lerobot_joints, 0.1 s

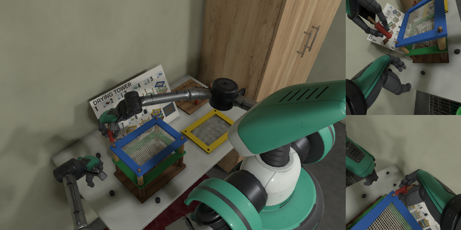R joints 94 -5 -83 61 60 -70 48, 564 178 286, 0 1 -100, 93 37 1, 14, tips 15 33 124, 23 61 125, 6 63 125, -10 42 56, -22 42 51. L joints 57 69 -53 93 100 -63 -40, 507 307 192, 0 1 -100, -58 82 1, 46, tips 15 -16 124, 24 -77 125, 6 -77 125, -10 -40 65, -21 -39 59. Torso joints 312. Base. Camera -112 528 1139, 49 -50 -71, -70 -71 2
{"right_j1.pos": 93.9, "right_j2.pos": -5.3, "right_j3.pos": -83.0, "right_j4.pos": 61.4, "right_j5.pos": 60.4, "right_j6.pos": -69.8, "right_j7.pos": 48.1, "right_grip.pos": 15, "right_thumb_x.pos": 15.2, "right_thumb_y.pos": 33.1, "right_thumb_z.pos": 123.6, "right_index_x.pos": 23.4, "right_index_y.pos": 61.3, "right_index_z.pos": 125.0, "right_middle_x.pos": 5.7, "right_middle_y.pos": 63.0, "right_middle_z.pos": 124.6, "right_ring_x.pos": -10.5, "right_ring_y.pos": 41.8, "right_ring_z.pos": 55.9, "right_little_x.pos": -22.0, "right_little_y.pos": 42.0, "right_little_z.pos": 50.7, "left_j1.pos": 56.6, "left_j2.pos": 68.8, "left_j3.pos": -52.8, "left_j4.pos": 93.3, "left_j5.pos": 99.8, "left_j6.pos": -63.2, "left_j7.pos": -39.8, "left_grip.pos": 48, "left_thumb_x.pos": 15.2, "left_thumb_y.pos": -16.2, "left_thumb_z.pos": 124.2, "left_index_x.pos": 23.5, "left_index_y.pos": -77.2, "left_index_z.pos": 125.2, "left_middle_x.pos": 5.9, "left_middle_y.pos": -77.4, "left_middle_z.pos": 125.2, "left_ring_x.pos": -9.5, "left_ring_y.pos": -40.0, "left_ring_z.pos": 65.5, "left_little_x.pos": -21.5, "left_little_y.pos": -38.9, "left_little_z.pos": 59.0, "t1.pos": 312.4, "forward.pos": 0.0, "left.pos": 0.0, "turn_left.pos": 0.0}

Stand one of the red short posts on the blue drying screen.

{"right_j1.pos": 94.6, "right_j2.pos": -4.5, "right_j3.pos": -85.0, "right_j4.pos": 62.8, "right_j5.pos": 61.1, "right_j6.pos": -68.6, "right_j7.pos": 49.5, "right_grip.pos": 0, "right_thumb_x.pos": 17.0, "right_thumb_y.pos": 46.7, "right_thumb_z.pos": 119.5, "right_index_x.pos": 22.3, "right_index_y.pos": 54.2, "right_index_z.pos": 122.8, "right_middle_x.pos": 5.5, "right_middle_y.pos": 56.2, "right_middle_z.pos": 121.9, "right_ring_x.pos": -10.7, "right_ring_y.pos": 42.1, "right_ring_z.pos": 55.8, "right_little_x.pos": -21.3, "right_little_y.pos": 41.2, "right_little_z.pos": 51.3, "left_j1.pos": 56.8, "left_j2.pos": 68.8, "left_j3.pos": -52.7, "left_j4.pos": 93.4, "left_j5.pos": 99.8, "left_j6.pos": -63.3, "left_j7.pos": -39.6, "left_grip.pos": 48, "left_thumb_x.pos": 15.3, "left_thumb_y.pos": -16.0, "left_thumb_z.pos": 124.2, "left_index_x.pos": 23.5, "left_index_y.pos": -77.3, "left_index_z.pos": 125.1, "left_middle_x.pos": 5.9, "left_middle_y.pos": -77.4, "left_middle_z.pos": 125.2, "left_ring_x.pos": -9.6, "left_ring_y.pos": -40.4, "left_ring_z.pos": 65.0, "left_little_x.pos": -21.3, "left_little_y.pos": -39.0, "left_little_z.pos": 58.4, "t1.pos": 311.0, "forward.pos": -0.2, "left.pos": 0.2, "turn_left.pos": 0.0}
